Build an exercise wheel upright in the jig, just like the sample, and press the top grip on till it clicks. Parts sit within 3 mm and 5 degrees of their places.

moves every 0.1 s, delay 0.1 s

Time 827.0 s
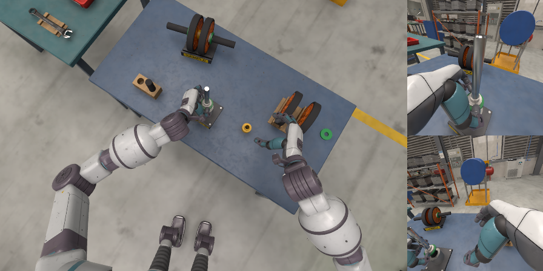C580 R558712293453579539564501576086t522506653i530614655m506610654e626714161 L504753331556582511521499402025t524473634i525413635m508444579e379734246

Rt500510500i500490500m500489500 L468485494t500502499m500500507
Rt500510500i500489500m500489500 L463476494m500500508
Rt500508500i500489500m500495500 L461469493499500499500m500500506
Rt500502500i500495500m500495500 L460467492499499499500m500501506e461476493
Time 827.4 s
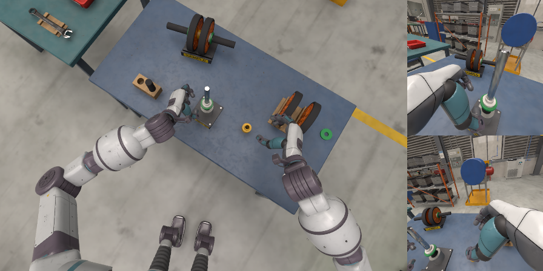C580 R558712293453579539564500577060t522519653i530601655m506596655e626714161 L491746328556582512521499402030t524476633i524408635m508445588e367729243

Rt500502500i500495500 L458468490500498499500e460474490
Rt500498500i500499500m500499500 L456469488500497499500e459474486
Rt500507499i500494499m500498499 L455471487500497499500e459473482
Rt500501500i500499500m500499500 L455472487500496499500e459471481
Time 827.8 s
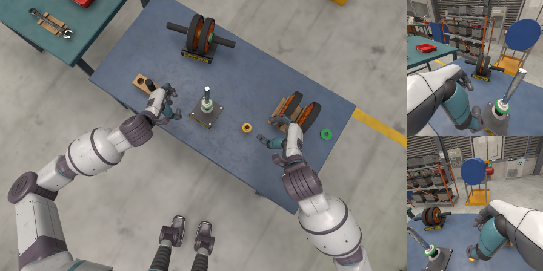C580 R558712293452579539564501577054t522520653i530595655m506594654e626714161 L473733324557581513524499403029t524476633i524408635m508446593e351719239

Rt500503500i500498500 L455472487501496499500e459467479
Rt500499500m500501500 L455473486501496499500e458464477
Rm500501500 L456472487500496499500
L460475488500497499500
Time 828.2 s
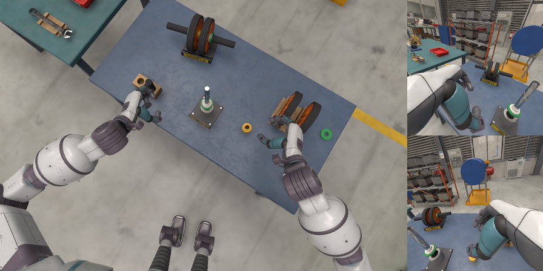C580 R558712293452579539564501577049t522523653i530593654m506593654e626714161 L455722318558580518530500405029t524476633i524408635m508446593e334706230

L465478490500498499500
L474485492500498499500
L483490495
L492495498500499500500
